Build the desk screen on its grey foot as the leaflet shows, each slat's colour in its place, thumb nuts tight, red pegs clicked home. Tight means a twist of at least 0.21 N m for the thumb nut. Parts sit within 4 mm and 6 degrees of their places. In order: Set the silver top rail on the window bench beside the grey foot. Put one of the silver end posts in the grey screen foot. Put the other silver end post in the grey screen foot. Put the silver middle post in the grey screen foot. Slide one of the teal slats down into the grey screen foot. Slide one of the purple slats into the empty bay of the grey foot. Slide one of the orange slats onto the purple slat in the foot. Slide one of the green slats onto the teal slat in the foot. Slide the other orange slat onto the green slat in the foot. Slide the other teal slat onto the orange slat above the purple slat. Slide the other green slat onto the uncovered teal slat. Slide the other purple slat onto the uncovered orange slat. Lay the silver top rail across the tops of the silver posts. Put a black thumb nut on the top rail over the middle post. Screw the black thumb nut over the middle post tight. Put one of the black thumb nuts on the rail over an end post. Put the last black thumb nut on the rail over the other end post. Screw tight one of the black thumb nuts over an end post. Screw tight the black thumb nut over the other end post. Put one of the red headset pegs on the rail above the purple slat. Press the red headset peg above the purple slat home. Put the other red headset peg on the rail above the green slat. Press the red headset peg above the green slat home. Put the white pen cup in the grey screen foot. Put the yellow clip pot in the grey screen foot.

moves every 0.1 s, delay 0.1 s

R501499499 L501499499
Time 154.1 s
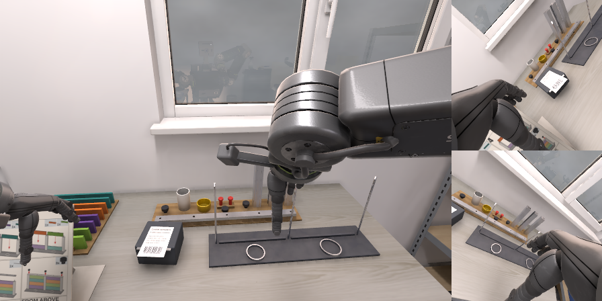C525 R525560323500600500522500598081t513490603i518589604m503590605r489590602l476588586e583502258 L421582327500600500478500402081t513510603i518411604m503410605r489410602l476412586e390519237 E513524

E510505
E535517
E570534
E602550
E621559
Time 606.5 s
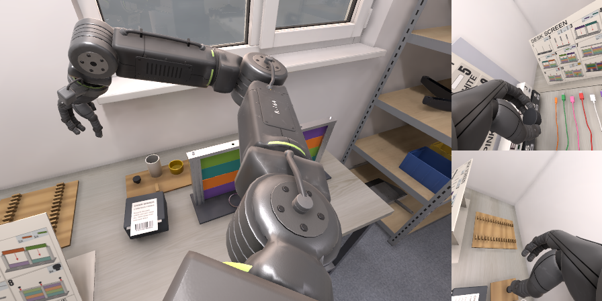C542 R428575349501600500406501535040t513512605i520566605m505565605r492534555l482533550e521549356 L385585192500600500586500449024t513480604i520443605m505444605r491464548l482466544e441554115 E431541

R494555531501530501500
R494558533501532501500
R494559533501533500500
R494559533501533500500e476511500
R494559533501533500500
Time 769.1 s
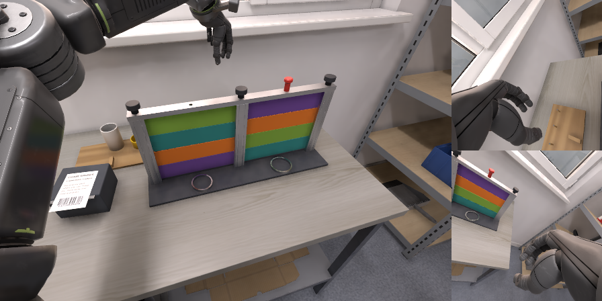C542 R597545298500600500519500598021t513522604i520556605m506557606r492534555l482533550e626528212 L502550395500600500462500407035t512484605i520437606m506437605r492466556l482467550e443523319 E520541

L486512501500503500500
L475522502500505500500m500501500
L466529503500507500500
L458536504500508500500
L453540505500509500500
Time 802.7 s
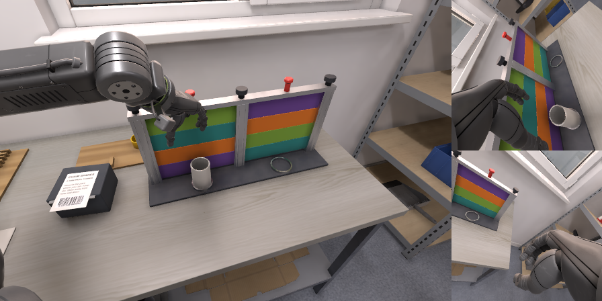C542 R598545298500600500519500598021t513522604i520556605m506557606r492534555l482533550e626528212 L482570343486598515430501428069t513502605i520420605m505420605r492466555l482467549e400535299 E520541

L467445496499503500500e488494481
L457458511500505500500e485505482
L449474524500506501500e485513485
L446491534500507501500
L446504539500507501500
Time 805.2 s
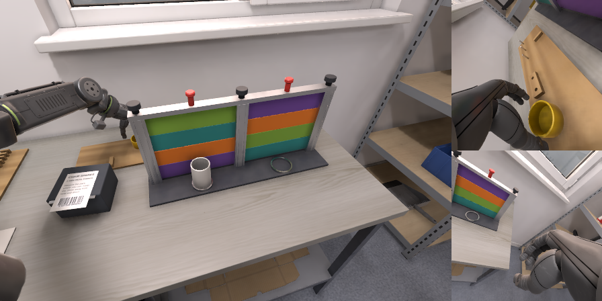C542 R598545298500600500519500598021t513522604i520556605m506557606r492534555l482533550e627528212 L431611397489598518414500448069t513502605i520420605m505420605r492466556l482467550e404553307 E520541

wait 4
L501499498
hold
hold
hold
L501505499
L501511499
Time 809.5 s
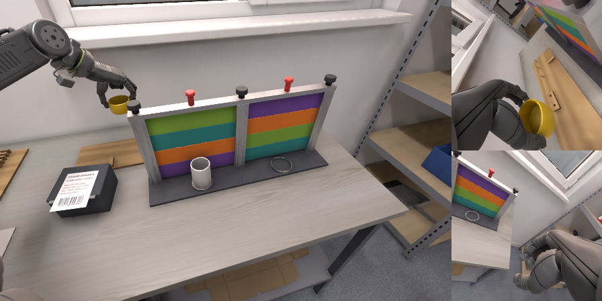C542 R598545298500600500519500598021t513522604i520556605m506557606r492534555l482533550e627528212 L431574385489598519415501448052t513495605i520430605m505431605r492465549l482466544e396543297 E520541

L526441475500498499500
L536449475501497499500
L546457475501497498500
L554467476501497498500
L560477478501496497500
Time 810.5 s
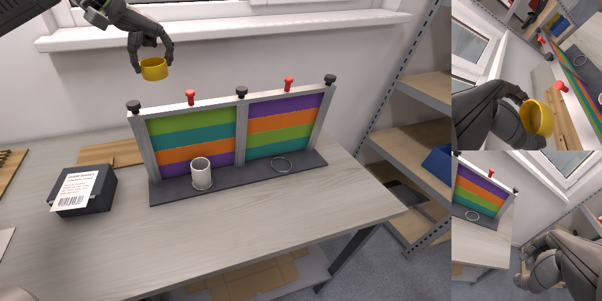C542 R598545298500600500519500598021t513522604i520556605m506557606r492534555l482533550e626528212 L469544368492597521420506440052t513495605i520430605m505431605r492465549l482466544e402529298 E520541

L567499484502496497500e531476514
L567499483502496497500e536474515
L566499483502496497500e539474514
L566501484502496497500e543475513
L566504485502496497500e547478513
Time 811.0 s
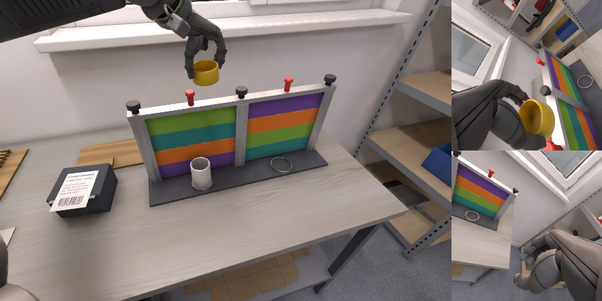C542 R598545298500600500519500598021t513522604i520556605m506557606r492534555l482533550e626528212 L497544361494597523424511435052t513495605i520430605m505431605r492465549l482466544e415518304 E520541

L565511488502496497500e550482513
L564518490502497497500e551487514
L559528494502497497500e551493515
L554537498502497497500e549500516
L546546503e545508516
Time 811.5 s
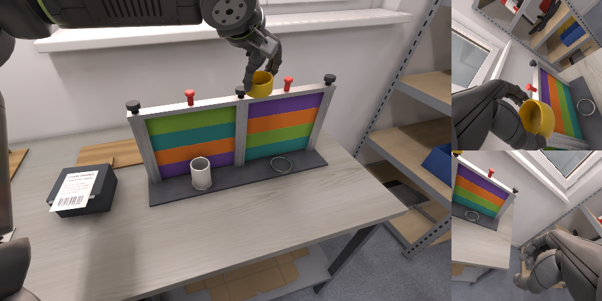C542 R598545298500600500519500598021t513522604i520556605m506557606r492534555l482533550e626528212 L524549356495597525429515432052t513495605i520430605m505431605r492465549l482466544e436511309 E520541

L538553508501498498500e541515517
L529559512
L521562515501499499500
L515564516
L512565517501499499500e523534518
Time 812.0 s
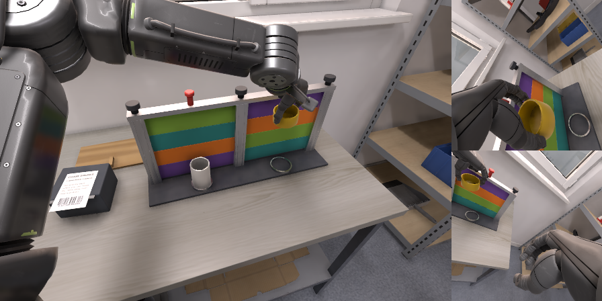C542 R597545298500600500519500598021t513522604i520556605m506557606r492534555l482533550e626528212 L540571359497596526431517430052t513495605i520430605m505431605r492465549l482466544e452516316 E520541

L510565517e523536516
L510565518e524537514
L509562517
L507558515
L505548511
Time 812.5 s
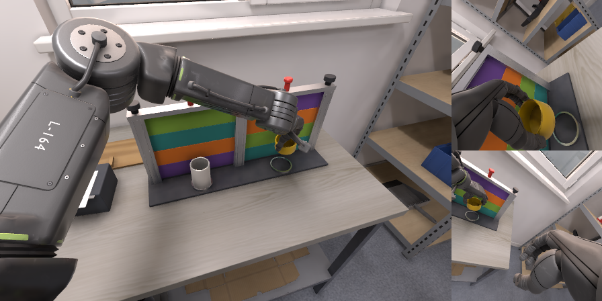C542 R597545298500600500519500598021t513522604i520556605m506557606r492534555l482533550e626528212 L546598366497596527431517429052t513495605i520430605m505431605r492465549l482466544e462531323 E520541

L501537507
L499523503
hold
L498504500
hold
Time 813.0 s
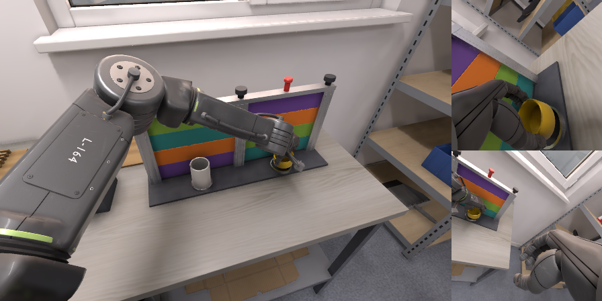C542 R597545298500600500519500598021t513522604i520556605m506557606r492534555l482533550e626528212 L548613369497596527431518429052t513495605i520430605m505431605r492465549l482466544e466542325 E520541

hold
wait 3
L498499499
L497499500
hold
hold
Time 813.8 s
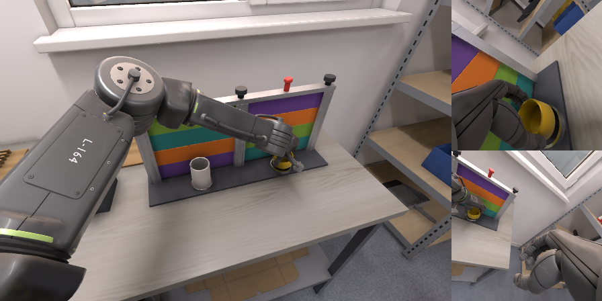C542 R597545298500600500519500598021t513522604i520556605m506557606r492534555l482533550e626528212 L547613369497596527432518429052t513495605i520430605m505431605r492465549l482466544e466542325 E520541

hold
L499502499
L499504499501500500500
L499506499
L499505499e504502500
L498504498
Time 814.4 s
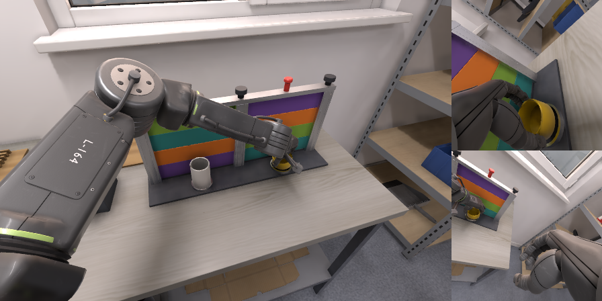C542 R597545298500600500519500598021t513522604i520556605m506557606r492534555l482533550e626528212 L547614369497596528431518429052t513495605i520430605m505431605r492465549l482466544e466543325 E520541

L497502497
L496501496
L496500497499499501500
L497500498497499502500
L499501500496500504500e506503500
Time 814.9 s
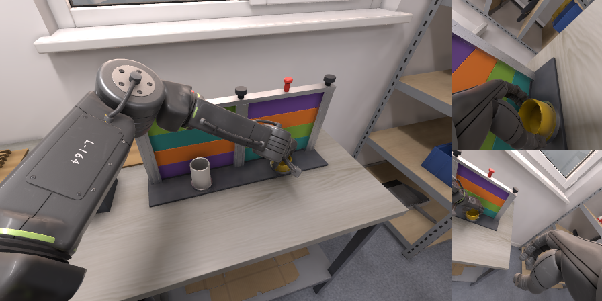C542 R597545298500600500519500598021t513522604i520556605m506557606r492534555l482533550e626528212 L547616369497596528432518429052t513495605i520430605m505431605r492465549l482466544e466543325 E520541

L500501500495500505500t500493500i499507500m501505499r500499499
L500501501494500506500e507507500
L501502502493500506500
L501502502493500506500
L501502502495500505500
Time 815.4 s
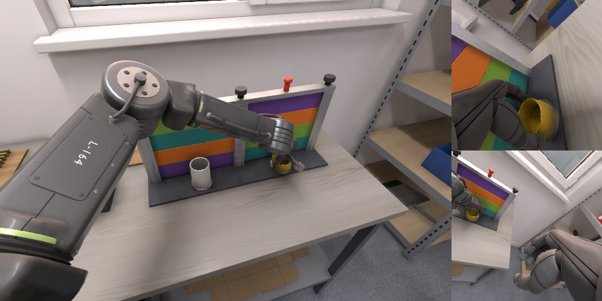C542 R597545298500600500519500598021t513522604i520556605m506557606r492534555l482533550e626528212 L547616369490597521431508428052t513494605i520430606m506430605r492464548l482465544e468544325 E520541

L501501501497500503500
hold
L500500500499500500500
hold
hold
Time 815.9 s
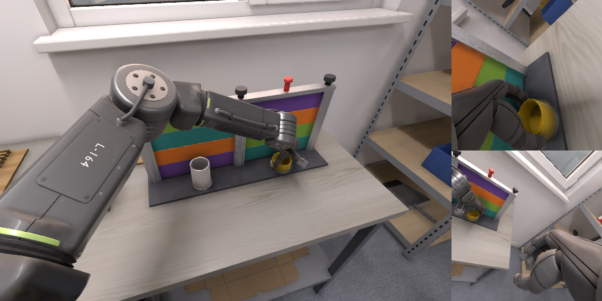C542 R597545298500600500519500598021t513522604i520556605m506557606r492534555l482533550e626528212 L547617369485598516431501428052t513496605i520431606m506431605r492464548l482465544e471545325 E520541

hold
L499500499t500493500i499503499m500502499
Lt500498500i500501500m500501500
L498501499t500501500i500499500m500499500
Lt500501500i500499500m500499500
Lt500502500i500498500m500498500
L499498500t500503500i500498500m500497500
L499490500t500506500i500493500m500493500r500500501l500500501
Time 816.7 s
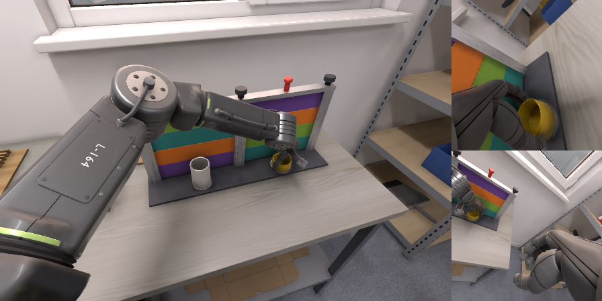C542 R597545298500600500519500598021t513522604i520556605m506557606r492534555l482533550e626528212 L547618369485598515431501428056t512497604i520429605m506429605r492464548l482465544e471545325 E520541

L498480499i500492500m500491500l500500502
L492468494500499500500t500502500i500493500r500503503l500500503
L483458490499498499500r500501505l500500503
L470453483498497499500l501502503
L461452478498497498500r500500503l501502503
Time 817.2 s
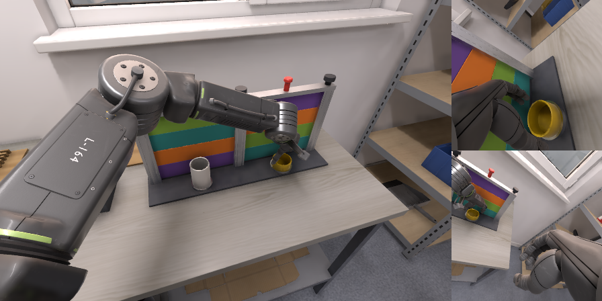C542 R597545298500600500519500598021t513522604i520556605m506557606r492534555l482533550e626528212 L545609368485598515431501427070t512502604i520420606m506420605r492466551l482466547e467540324 E520541

L455453474498496498500r500500502
L453454472497496497500e447471488
L453454472497495497500r500500501l500500501e447472484
L453454472497495497500
L452454473497495498500
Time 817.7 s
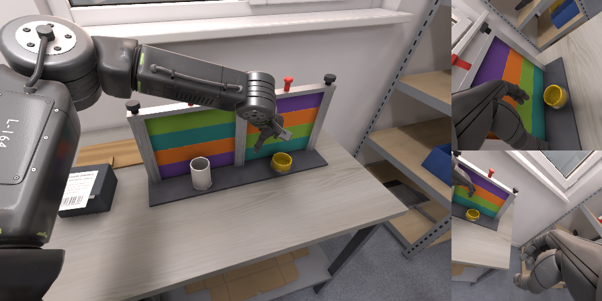C542 R597545298500600500519500598021t513522604i520556605m506557606r492534555l482533550e626528212 L529590358489599512435502424070t512502604i520420606m506420605r492466555l482468550e446527321 E520541

L451454474497495498500
L450454476496495498500
L448454479496495497500
L447455482496495497500e450499471
L445456485496494497500e452502469
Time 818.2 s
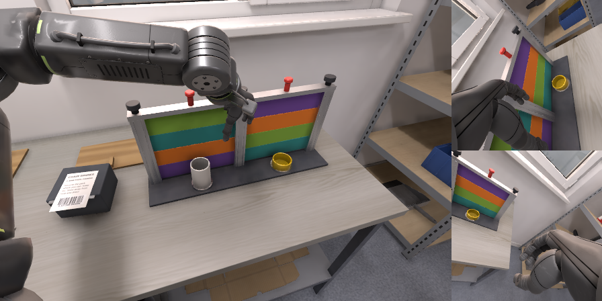C542 R598545298500600500519500598021t513522604i520556605m506557606r492534555l482533550e626528212 L509571348492599508441502419070t512502604i520420606m506420605r492466555l482468550e424522311 E520541

L444457487497494496500
L444458489497493496500e460508469
L448461491497494496500e465507470
L453466493497494497500e473506474
L463473495497496498500
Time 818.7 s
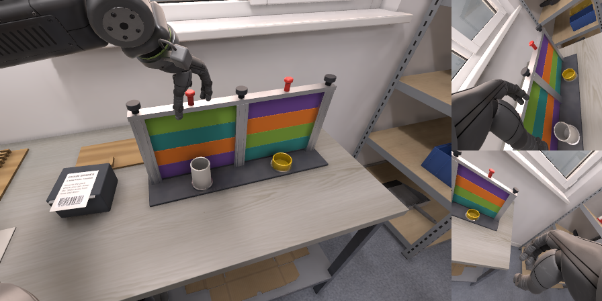C542 R598545298500600500519500598021t513522604i520556605m506557606r492534555l482533550e626528212 L486553343498600503449502414070t512502604i520420606m506420605r492466555l482468550e405524298 E520541

L473481496498497499500
L485488497
hold
L498498499
hold
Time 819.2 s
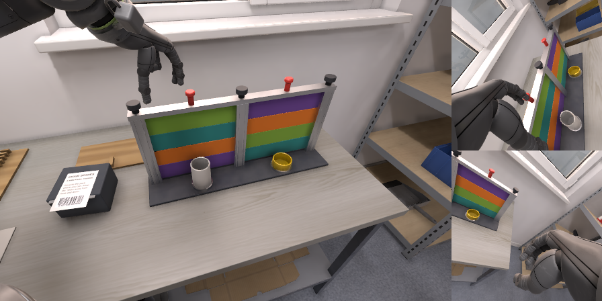C542 R598545298500600500519500598021t513522604i520556605m506557606r492534555l482533550e626528213 L476545342500600501452501412070t512502604i520420606m506420605r492466555l482468550e399526293 E520541

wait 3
L500500498
hold
hold
L500499499
hold
hold
L505492500
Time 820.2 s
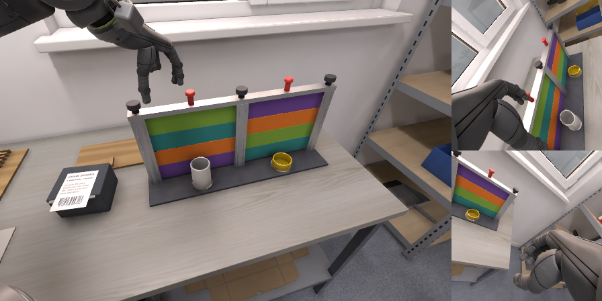C542 R598545298500600500519500598021t513522604i520556605m506557606r492534555l482533550e626528212 L476545342500600501452500412070t512502604i520420606m506420605r492466555l482468550e399526293 E520541

L510483502
L519470504
L525460506e528463503
L529455507e533459502
L528455507e534461500
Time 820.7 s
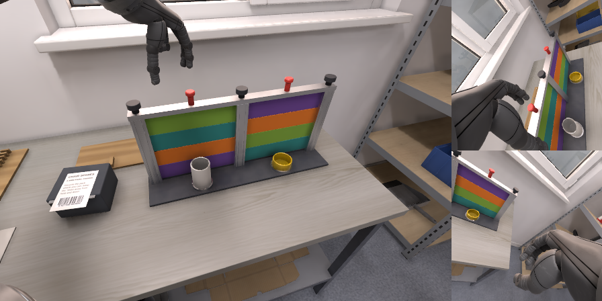C542 R598545298500600500519500598021t513522604i520556605m506557606r492534555l482533550e626528212 L482536344500600500452500412070t512502604i520420606m506420605r492466555l482468550e404520295 E520541

L523463505e529469499
L516473504e522476496
L509485502e513485496
hold
hold
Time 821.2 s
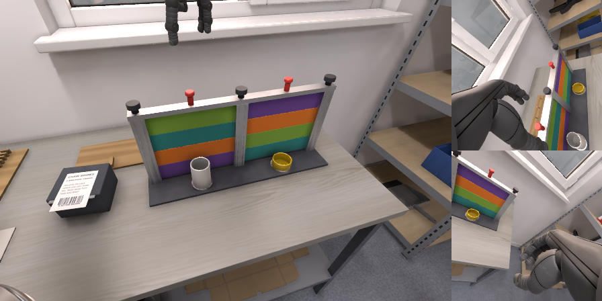C542 R598545298500600500519500598021t513522604i520556605m506557606r492534555l482533550e626528212 L490523346499600500452500412070t512502604i520420606m506420605r492466555l482468550e416506294 E520541

L499499499
hold
hold
hold
hold
